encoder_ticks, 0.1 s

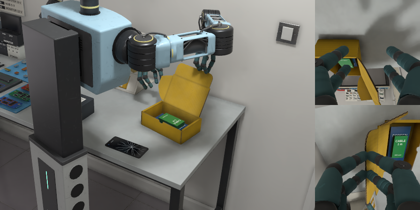R joints 93 26 -97 75 -84 87 44, 546 -123 244, -4 -1 -100, -100 -7 4, 0, tips 19 -6 130, 19 6 130, -19 4 130, -19 -8 130. L joints 47 45 -65 96 -97 62 43, 476 97 117, 4 -53 -85, 100 7 0, 59, tips 19 38 131, 19 -38 131, -19 -38 131, -19 38 131. Torso joints 792. Base. Camera -771 -1086 986, 64 59 -50, 70 -72 5
3108,2342,940,2896,1091,3035,2548,0,19,-6,130,19,6,130,-19,4,130,-19,-8,130,2586,2558,1303,3137,945,2749,2538,59,19,38,131,19,-38,131,-19,-38,131,-19,38,131,792,0,0,2048

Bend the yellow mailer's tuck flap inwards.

3137,2446,938,3114,1050,3004,2665,0,19,23,108,19,-35,93,-19,-35,94,-19,33,95,2586,2557,1303,3136,945,2750,2538,59,19,38,131,19,-38,131,-19,-38,131,-19,38,131,791,0,0,2048
